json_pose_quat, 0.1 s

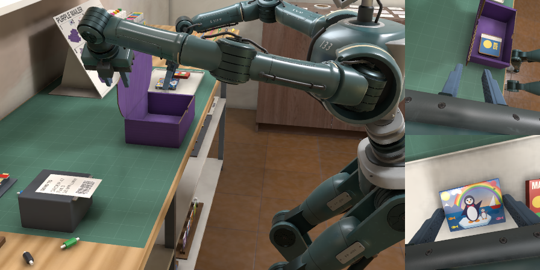R 623 -379 22, 27 1 -96, 5 -100 0, 104. L 624 199 206, -1 -61 -79, -100 -1 2, 35. Base. Camera 235 1382 615, 13 -90 -41, -99 -16 3
{"right": {"position": [0.623, -0.379, 0.022], "rotation": [0.003, -0.991, -0.026, -0.135], "gripper": 0.104}, "left": {"position": [0.624, 0.199, 0.206], "rotation": [0.233, 0.674, -0.664, 0.225], "gripper": 0.035}, "base": [0.000, 0.000, 0.000]}

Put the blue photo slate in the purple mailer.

{"right": {"gripper": 0.096}}
